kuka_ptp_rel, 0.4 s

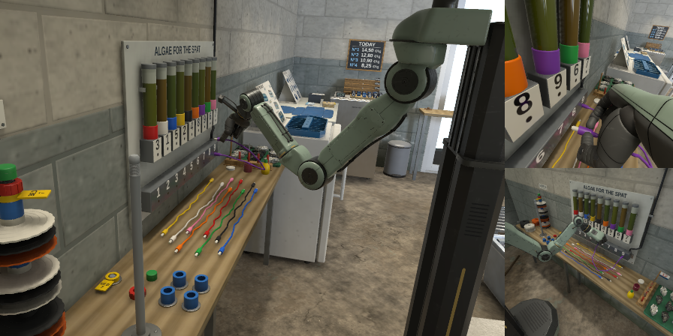R joints 22 32 101 -22 -90 62, 703 -311 997, 47 2 -88, 11 -99 4, 2, tips 23 38 129, 25 65 132, 8 54 75, -14 52 68. Torso joints 593. Camera 252 1183 1400, 20 -93 -31, -97 -23 5

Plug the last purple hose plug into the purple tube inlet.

PTP_REL {A1 -1.50, A2 6.79, A3 -7.70, A4 -7.09, A5 -2.63, A6 7.01}
GRIP(0.0)
